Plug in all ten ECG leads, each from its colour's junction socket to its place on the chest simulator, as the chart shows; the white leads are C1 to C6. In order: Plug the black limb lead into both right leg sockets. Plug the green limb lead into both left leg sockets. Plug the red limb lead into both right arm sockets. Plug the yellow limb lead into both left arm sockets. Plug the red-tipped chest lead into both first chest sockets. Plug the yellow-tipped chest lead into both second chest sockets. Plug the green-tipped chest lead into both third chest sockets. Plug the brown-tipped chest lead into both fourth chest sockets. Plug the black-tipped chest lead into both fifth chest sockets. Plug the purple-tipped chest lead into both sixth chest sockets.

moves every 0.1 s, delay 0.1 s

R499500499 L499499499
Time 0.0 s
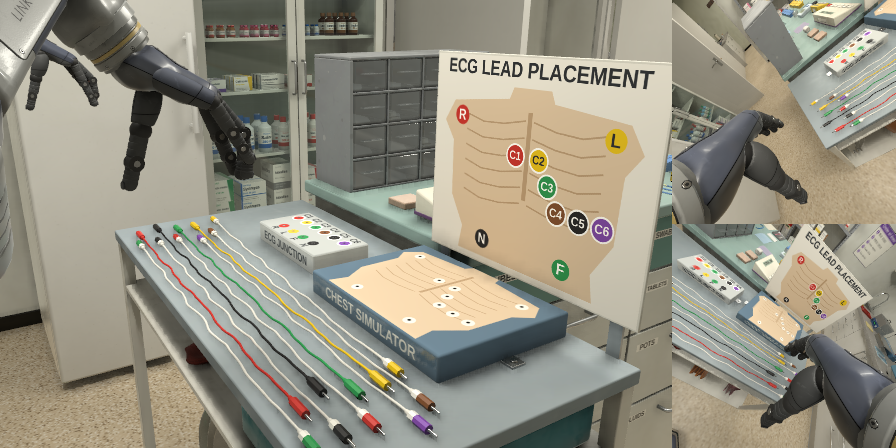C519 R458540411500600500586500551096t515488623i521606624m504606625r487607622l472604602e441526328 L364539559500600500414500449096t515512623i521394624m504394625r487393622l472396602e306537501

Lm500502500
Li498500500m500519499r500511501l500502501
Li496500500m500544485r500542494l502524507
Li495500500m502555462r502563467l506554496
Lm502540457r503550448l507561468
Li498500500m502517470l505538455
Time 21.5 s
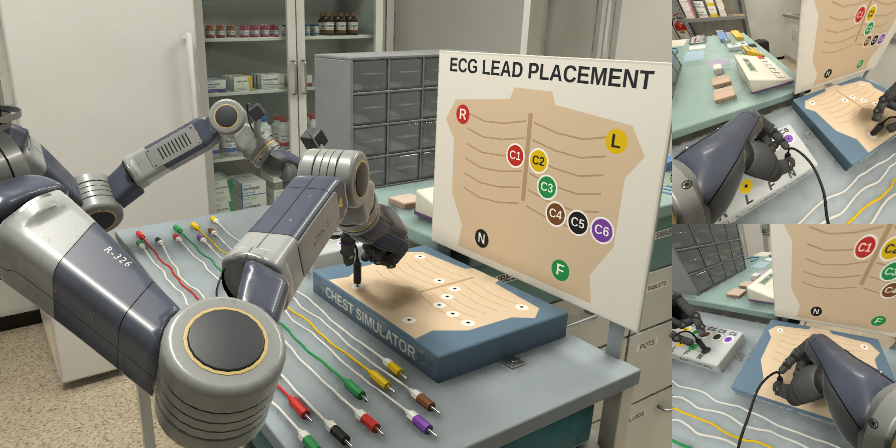C519 R507585463472582550588500548005t515532625i516561626m506543570r490541565l478539558e476566352 L488585513520582446406500466005t514467625i516439626m506456574r490460565l478460558e385582526

Rt501512497i502488496m500500501r500500499l501500499 L499500501t501489497i501511496m500500498r500500499l501500499
Rt500502500i500499500m500500501r500500501l501500500 Lt501497499i501504499m500500501r500500501l500500501
R499500500i500499500 Lt501492497i502509497m500500499r500500499l500500499
Rt500506498i501492498m500500499r500500499l500500499 L498500500t502485494i503515494m500500497r500500497l500500498
R499501500t501513495i502485494m500500497r500500497l500500497e501498500 L499501499t502482493i503518492l501499497
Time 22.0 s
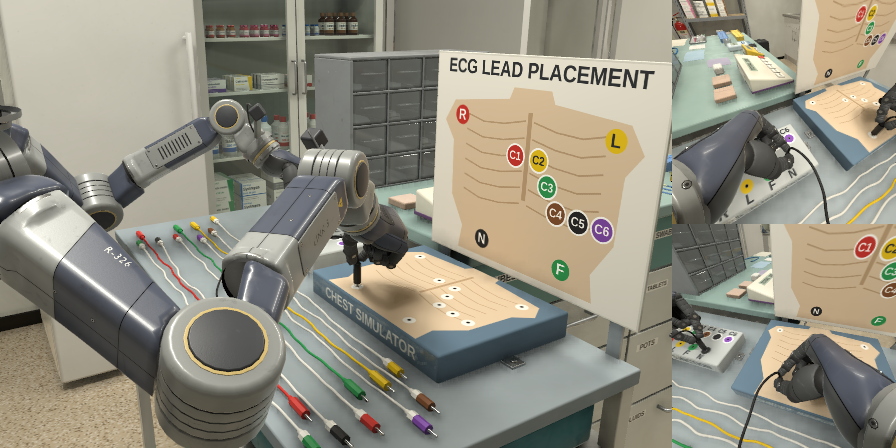C519 R507585463472582550588500548000t515537624i516556626m506543574r490540566l479539559e476566352 L488585513520582446406500466000t515462624i517445625m506456574r490460566l478461559e385582526

R499503500t501510496i502489496e500500500 L499503499m500500497r500500497
R499506499t500507498i501492498m500500497r500500497l501500497e499502500 L499505500m500500497r500500497l501499498
R499508498t500506498i501494498m500500497r500500497 L498508500m500500497l500500498
R499511499t500505499i501495498m500500497l500501498 L499511500m500500497r500500497l500500498
R500513500t500504499i501496499m500500497r500501498 L500512501
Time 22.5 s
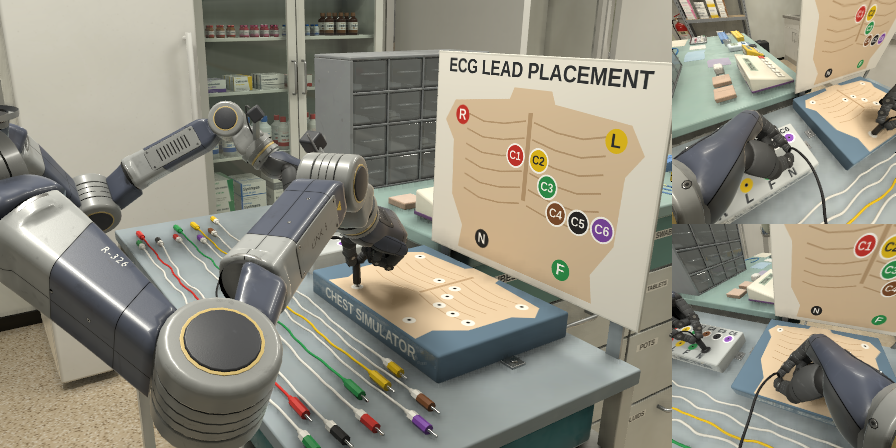C519 R507586462472582551588500548000t516537624i516553626m506544570r490540561l479539555e475566351 L488586513520582446406501465000t516461623i518446625m506456568r490460561l479460555e385583525

R500514500i500497499 L500514500m501500497r500499497l500499498
R499515500m500501500r500501500 L500515500
R499514501t498504499m500500502r500500501l500500501 L499513500m500500497l500499498
R498512500t498503499i500498499r500500502 L499513499
Rt498504499i500497499 Lm500499499r500499499l500499499
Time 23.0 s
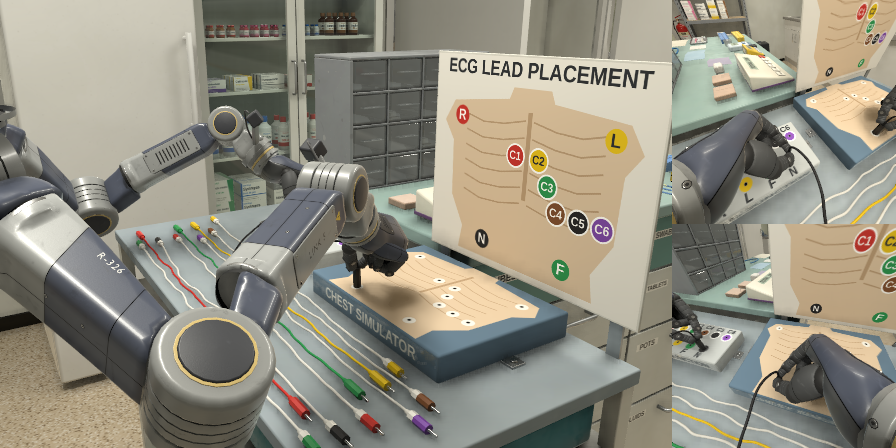C519 R508588462473581552588499548000t517536624i516554625m506544568r490541560l479540554e474568351 L488588513521581446406502465000t517461623i518446625m507456564r490459557l478459552e384584525

Rt499505499i501495499
Rt499508498i501493498m500500499r500500499
R498511500r500500498l501500499 L500510499r500499500
R498504501t498505498i500497498m500500501r500500499l501500500 L499504499t499489496i501512495m500501502r500500501l501501501
R499496500t498500499i499503499m500500504r500500502l500500502 L499496500t498499500i499502499m500500506r500501504l501501503
R501488495t498496500i499506500m500500506r500498504 L497488505t498506501i498495501m500501510r500502507l501503506
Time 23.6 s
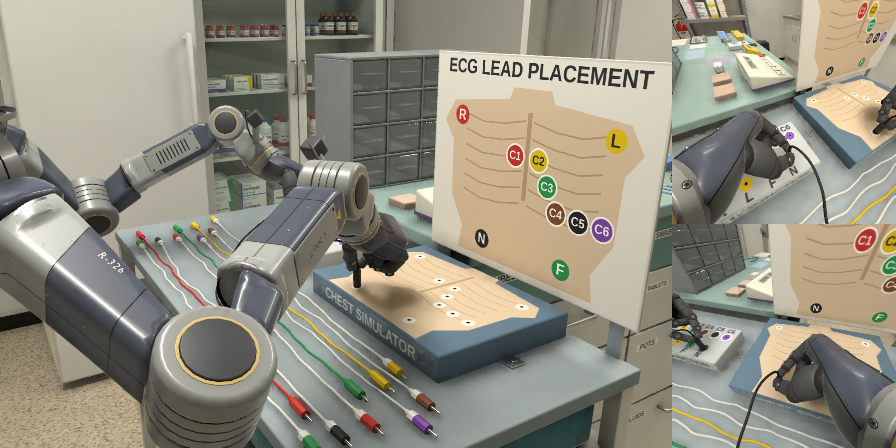C519 R508587462472582551588500548000t516537624i517554625m506544569r490541561l479540555e474568351 L488588513520582446406500465000t517461623i518445625m507456564r490458557l478459552e384584525

R502479489499500499500t499496500i499506500m500499503e504485494 L492479510501500501500t498506501i498493501m500501508r500501505l501502507e500486511
R501474485493500496500i499505501m500500502r500500502l500500502 L485471514507499503500t499506501i498493501m499501505
R500473485487500492500r500501502 L480468515514498506500t500503500i499497500r500500502l500500502
R499475485485500491500 L476472515516498507500t500501500l500500501
R498478484485500491500l501500501 L472478515516498507500r500500502
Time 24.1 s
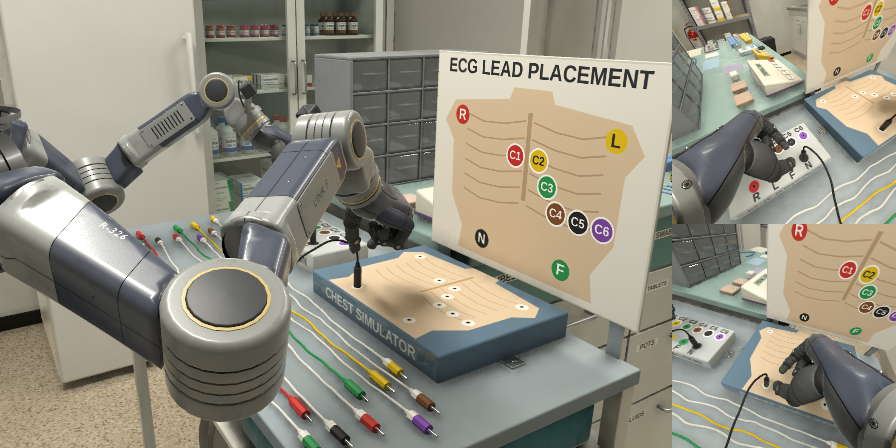C519 R509576455479590539588500548005t515533624i515561626m507543574r490540565l478540558e478557349 L481575521515590459407499463005t515468624i516439626m506457574r490460564l479461559e384575531

R495483480485500491500e505466497 L468485516517498508500r500500502
R493489476484500491500 L465491516517498508500
R493494474484500491500l500499501 L464496517516498508500
R493498474484500491500 L464500517516499508500e480490510
R494501474484500491500 L465502517517499508500e478491509
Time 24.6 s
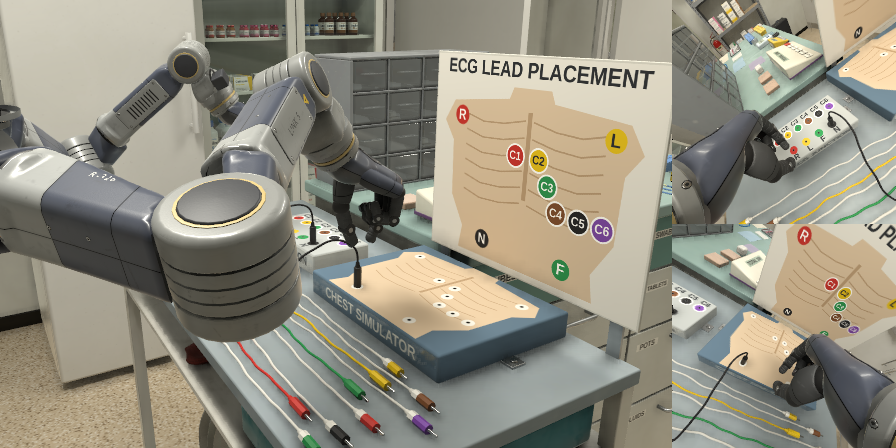C519 R507570442496599511588498548005t515533624i515562626m507544574r490540566l479539559e480540347 L463570531503599489409498459005t515468624i516439625m506457574r490460566l479461560e378567538

R494502474485500491500 L465502517517498507500e478493507
R493502474485500491500 L465502516516498507500
R493502473484500491500 L464503516516498508500
R493504473484500491500e497481499 L464502517517498508500
R493506474484500491500e497480499 L465502517517498508500
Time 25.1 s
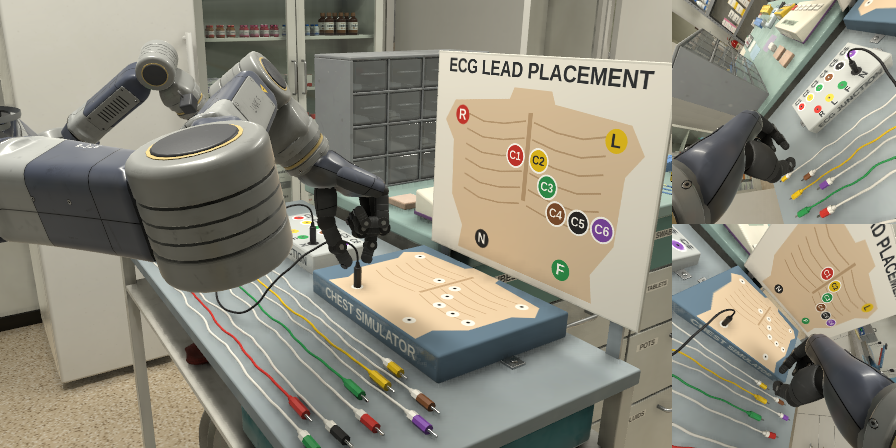C519 R505571426514597481587497548005t515533624i515562626m507544574r490540566l479539560e478530344 L443571542489597521411499455005t515468624i516439625m506457574r490460566l479461560e365563542

R493509475485501491500 L465503516516498508500
R494512477485501491500e502495505 L465505517516498507500
R495517480484500491500e506500512 L467510517516497507500
R495523484484500491500 L469517515516497508500
R496527489484500490500 L475526512517498508500e473505492
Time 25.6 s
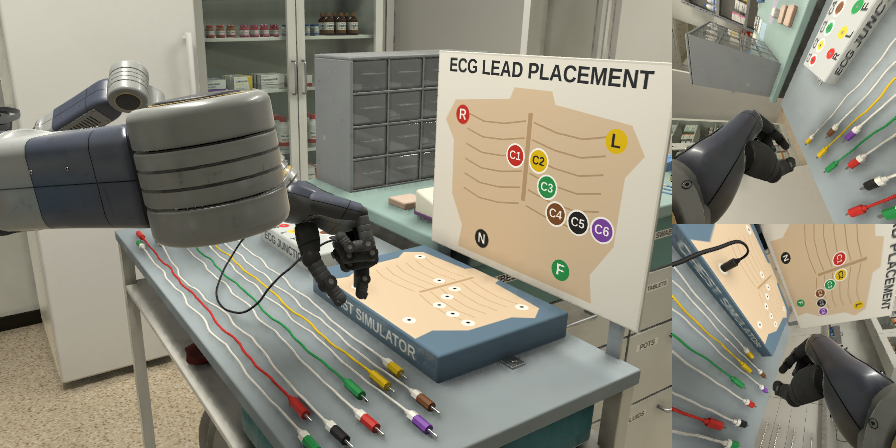C519 R503578412530584454587496549005t515533624i515562626m507544574r490540566l479539560e478524346 L423574553474583549413502451005t515468624i516439625m506457574r490460566l479461560e349562541

R497529494485500490500 L483535508517498507500e481507492
R498530499485500491500 L491540503516498507500
R499530501485500492500 L498540499515498507500
R499527501489500494500 L502534498511499505500
R499523501494500496500 L501525498507500503500
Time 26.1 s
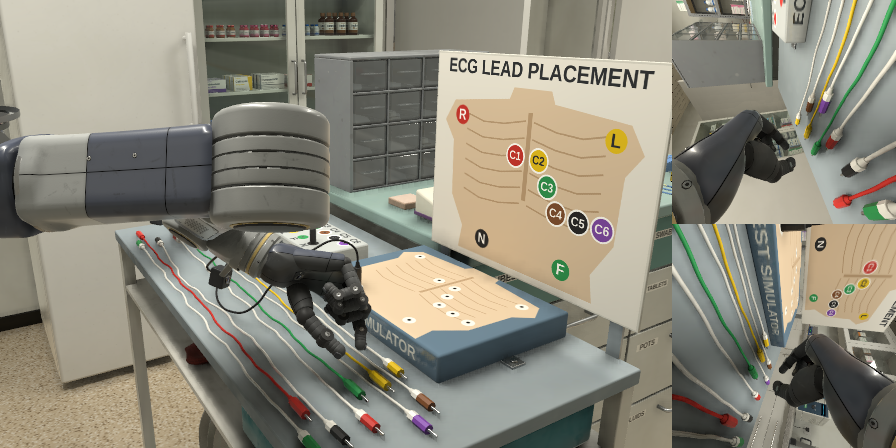C519 R502593410542561433586495550005t515533624i515562626m507544574r490540566l479539560e486529364 L417593556462561569414505449005t515468624i516439625m506457574r490460566l479461560e341567538

R499513500497500498500 L500513498
hold
hold
hold
hold
R499505499 L499505499
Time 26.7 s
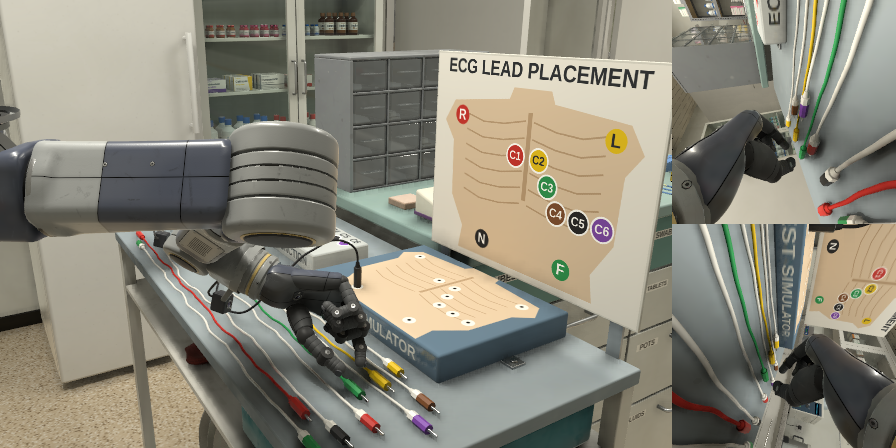C519 R502598410544557431586495550005t515533624i515562626m507544574r490540566l479539560e487534370 L417598556461557572414505449005t515468624i516439625m506457574r490460566l479461560e343570537

R499511499e501505504 L498511499
R499512500e501506506 L498512499
R500511500e501506505 L499511500
R499510500501501500500 L500509500e501501500
R499507499 L499506499
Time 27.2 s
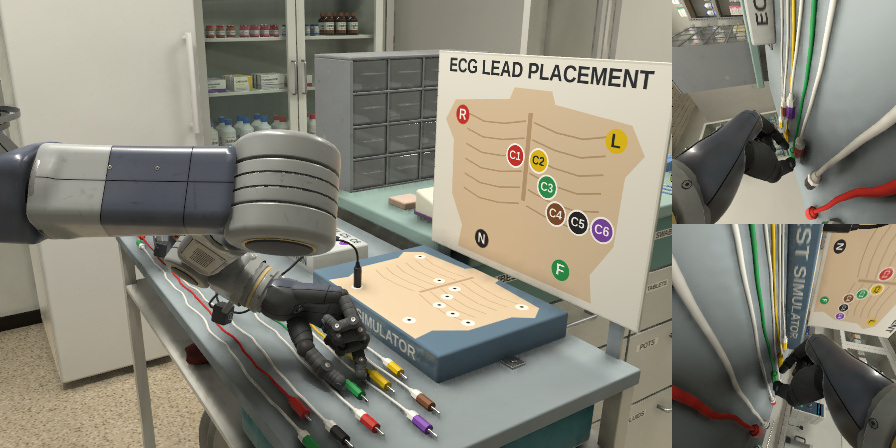C519 R502603410544557430586495550005t515533624i515562626m507544574r490540566l479539560e488537371 L417604556461557572414505449005t515468624i516439625m506457574r490460566l479461560e342571536

L499503499
Lt501500500
hold
Rt502499501
Lt503500500
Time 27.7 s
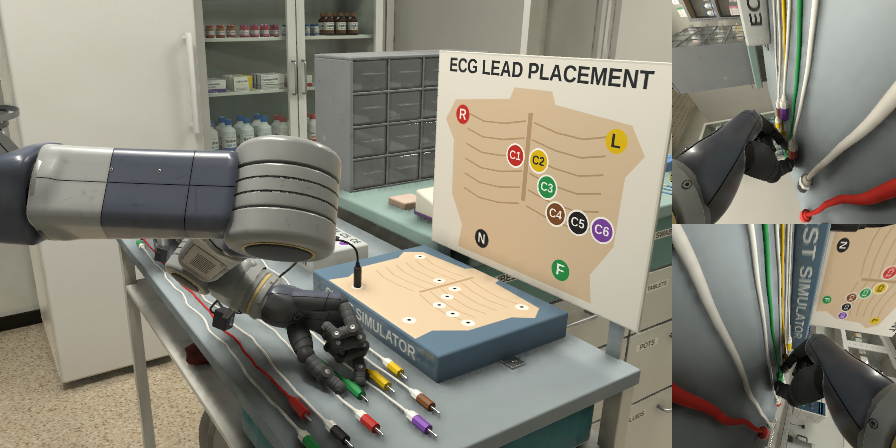C519 R502605410543558431587495549004t514533624i515562626m507544574r490540566l479539560e488538372 L417605556461557572414505449004t513467624i516439625m506457574r490460566l479461560e342571536

Rt502503501i501494500 Lt502496500i500504500
R500501499t502505500
Rt502506500i501494500 Lt502496500i501505500
Rt502504499i501496499 Lt502495500i501506500
Rt502509497i501491497m500500499r500500499l500500499 Lt502497499i501505498
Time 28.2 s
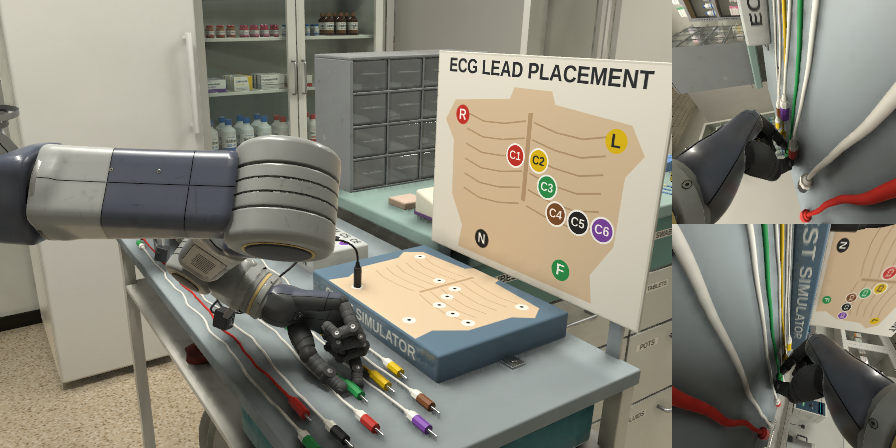C519 R502605410543558431587495549001t514535625i516558626m507544574r490540566l479539560e488538372 L417605556461557572414505449002t513465624i516441626m506457574r490460566l479461560e342571536

Rt502514496i502486495m500500497r500500497l501500497 Lt502493498i501508497m500500498r500500498l500500498
Lt502490496i502511495m501500497r500500497
Rm500500497r500500497l501501497 L499501499l501500497
Rm500500497r500500497l501500497 Lt502490497m500500497r500500497
Li502511497m500500497r500500497l501499497
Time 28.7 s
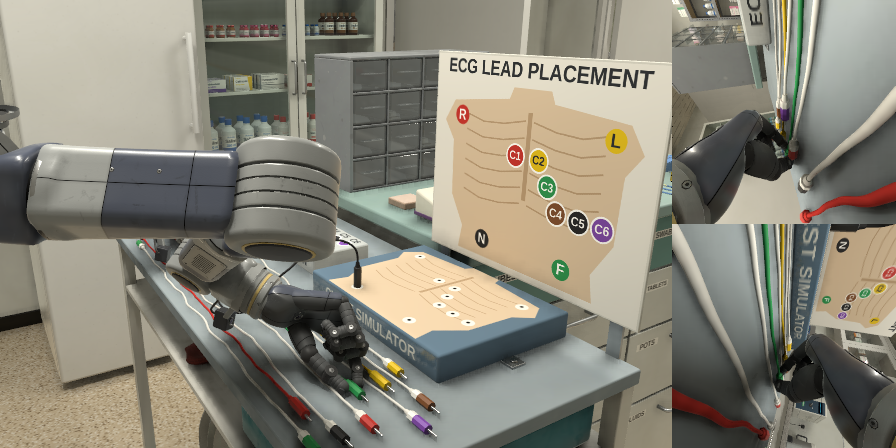C519 R502605410543558431587494549000t513536625i516558626m507544571r490540563l479539557e488538372 L417605556461557572414506449000t514464624i516442625m507457572r491460564l479461557e342571536

Rm500500497r500500497l500500498 Lm500500497
Lm500500497r500500497l500500498
Rm500500497r500501497l500500498 Lm500500497l500500498
R499497500 L499497498i502511496m500500497r499500497l500500498
R498490501m500500497l500501498 L499488497498500500500
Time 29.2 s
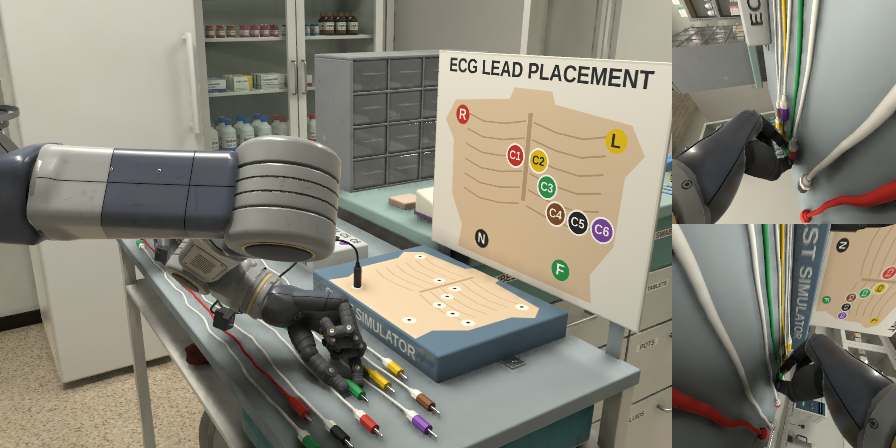C519 R502605410543558431587494549000t513536625i516558626m507544567r491540559l479539553e488538372 L417605556461557572414506449000t514464624i516442626m507456567r491460559l479460554e342571536

R494483500503499502500t502511497i502489497m500500497r499501498 L496479493494501498500t501492498i501509497m500500497r500499498l500499498
R487479496508499506500t502508498i501492498m500501498r499501499 L486477486488502495500t501495499i500506498m500499498l500499499
R480479492512499508500t502507498i501493498m500500501r499501501l500501501 L477480482485502493500t501495499i500504499m500499500r500498500l500499500
R475485488513498509500m500500502l500500502 L472484480483502493500i501505499m500500502r499499502l500500502
R473490487513498509500i501492498m500500503r500500502e488494462 L472487480483502493500t502493498i501506498e459498480
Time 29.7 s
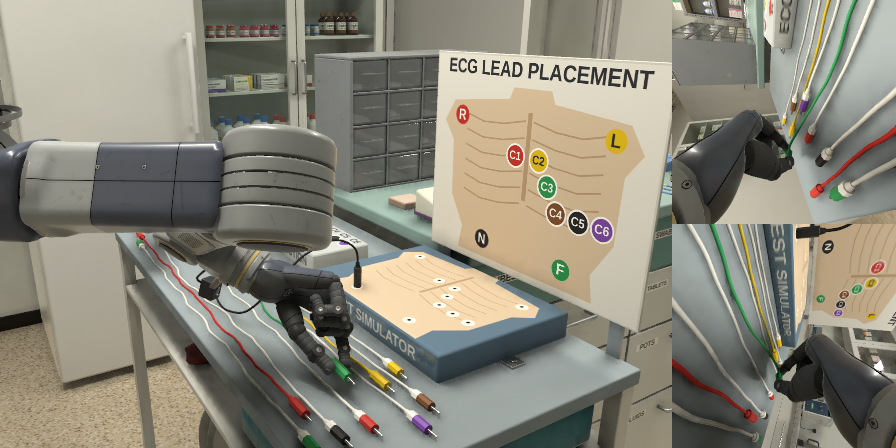C519 R497597410539568438586496550000t514536625i516558626m507544564r490542557l478541552e486533363 L412597551467570563413503451001t514465624i516443626m507456564r491459557l479459552e333570533

R473491487513499509500e485495462 L473487480483502493500t501492498i501508497r500499501l500500501e460497477
R473490487513499510500t501507498r500500501l501500501e480497459 L476481480483502493500i501509497m500500499r500499499l500500499e467497478
R474487488513499510500r500500501e475497456 L481471481484502493500t501490497r500499498e479493486
R478480491513499510500m500499501 L491462483485502494500t502489497i502510497m500499498l500499498e496487504
R482470497513499510500t501508498i502491497 L505456486486502495500m500499498r500499498e515479524
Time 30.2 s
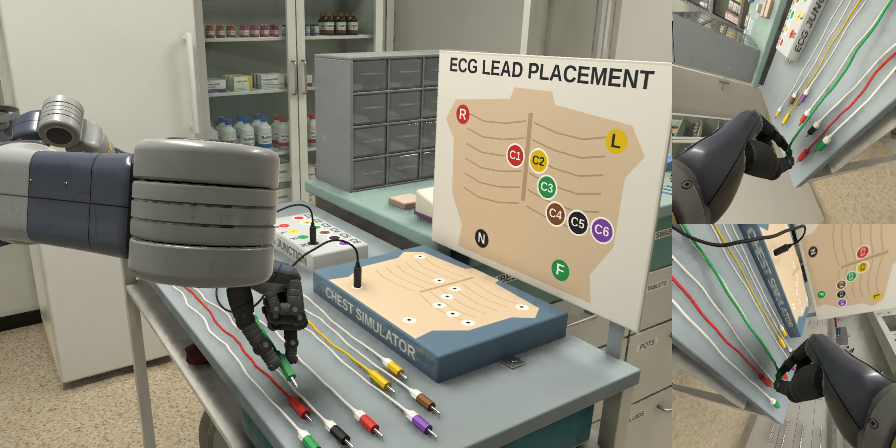C519 R482591404527587459585499552000t514536625i516558627m507544567r490542559l479540554e476531340 L399587539480590538411500454000t514465624i516443626m507456565r490458558l478459553e314568522

R489463502513499509500t501510497m499500500 L520457487486502495500e530473536
R499461507512498509500t501511497i502490496m500501498r500500499l500500499 L534467485486502495500t501490497e541475537
R511463512513498510500t501512496i501489496r500501498l500501498 L543478481486502494500e548482531
R523469515513498510500t501513496i501488496m500500497r500501497 L547488480486501494500t501492497i501509497e547490524
R532478515513498510500t502511497i502489497m500500497l500501498 L548495480486501495500t501495498i500506498e544496518
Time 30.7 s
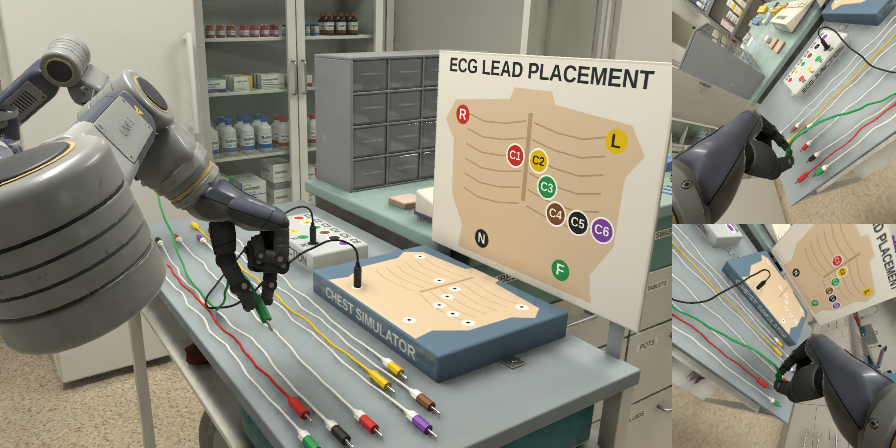C519 R478573407511598482584501555000t514536625i516557626m507545566r490542559l478541553e461530324 L412568529492599514409498458000t514464624i516442626m507455563r490457556l478458551e331556538

R538488515514499509500t502510497i502490497 L549497482486502494500t501496498i500505498m500501502r500501502l501501501e543500511
R540494515514499509500t502509498m500500499 L549497485487502494500t501494498i501506498m500501503l501501502
R540497516513499509500t502510497m500500501l501500500 L550498489487502494500t501493498i501507498
R539498518513499509500t502512496i501489496 L551498494487502493500t501492498i501508498
R538499520513498509500t502513496i501488496m500501500 L551499499487502493500t501491498i501509497m500500499r500500499l500500499
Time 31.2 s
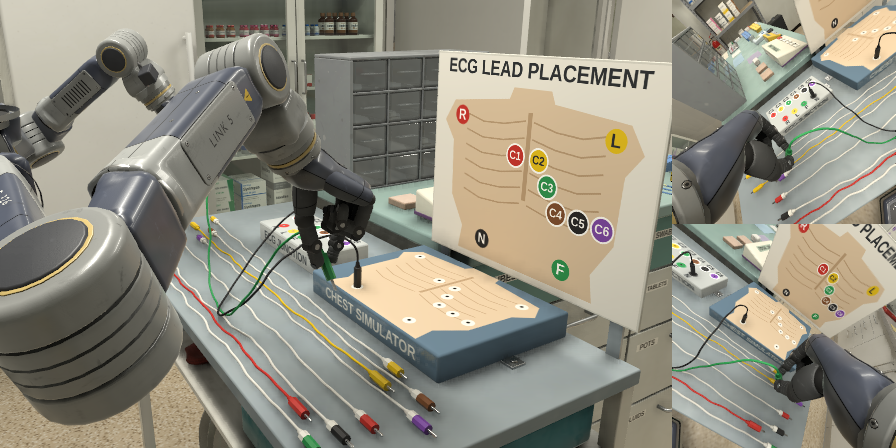C519 R498566417492599507582502557000t513535625i517557626m507545563r490542557l478542551e464541326 L441566520502599487408497462001t514465624i516443626m507456566r490458558l479459553e355556544

R537500521513499508500m500500499r500501499e515516519 L551500503487502494500t502490497i502510496m500499498r500499498l500499499e532506497
R536500522513499508500m500500499e516514521 L552500507487501494500e531505496
R534504521513499509500l500500499e515517523 L551502509487501493500t502489497m500499498l500499499e531507494
R531514520514499509500i502487495e511522523 L550506510487501493500t501489497e529509492
R524524515513499508500 L542516509487502493500
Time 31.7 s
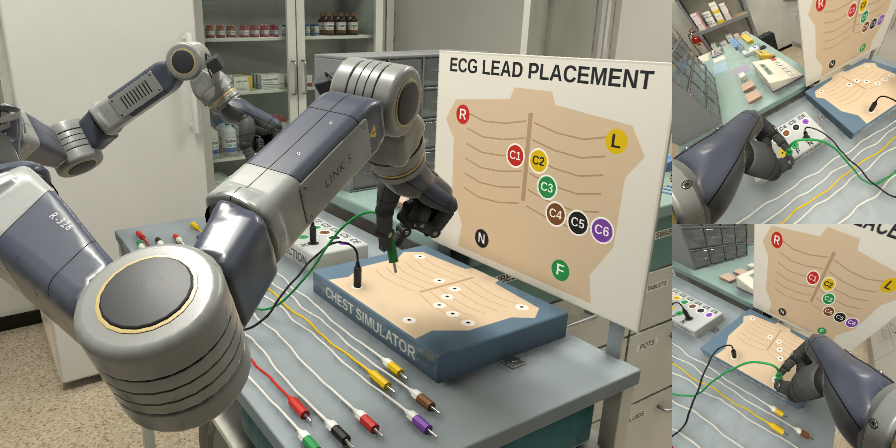C519 R518566430474592531580502561000t513536625i516557626m507545563r490543556l479542551e472550337 L470566520511592462406497466001t514464624i516443625m507455564r490457557l478458552e373559542

R511533506511499507500 L525532505488501493500
R500533500508500504500 L509539502491500495500
R496526498503500501500t502511497i502489497 L499533500496500497500
R496516498500500500500t502510497i502490497 L496522500
R498507499t501507498i501493498m500500501r500499501l500500501 L497510500t502491497i501509497
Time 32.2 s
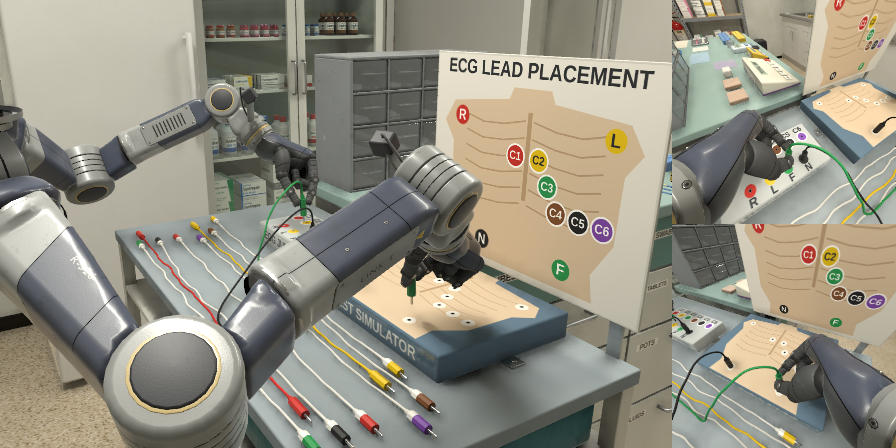C519 R524582434464582545578501562000t513536625i516557626m507545563r490543556l478542551e470566342 L483581522517582445405499468000t514464624i516443625m507454563r490457556l478458551e378572536

Rm500499502r500499502l500499502 Lt501495499i500505499m500501500
Rm500499503r500499503l501499503 Li500504499m500501502r500501501l501501501
Rt502508498 Li501505499m500501503r500501502l501501502
Lm500501503r500501503
Lm500500502l500501502
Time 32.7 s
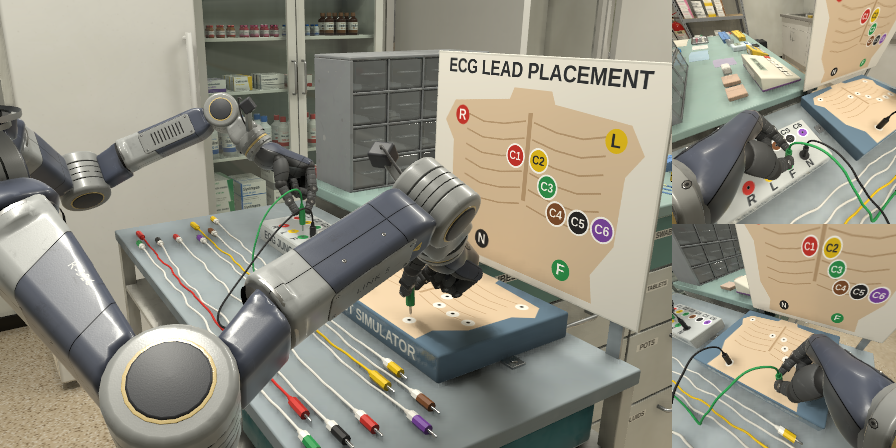C519 R524584434464582545578501562000t513536625i516557626m507544566r490542559l479541553e470567342 L483583522518582445405500468001t514464624i516442626m507456565r490458557l479459552e377573535

Rm500500501r500500501l500500501
hold
R499500500500500501500 L499501500499500500500
R500503501501500502500 L499505501495500500500
R500504501501500502500e502499502 L499507501494500500500
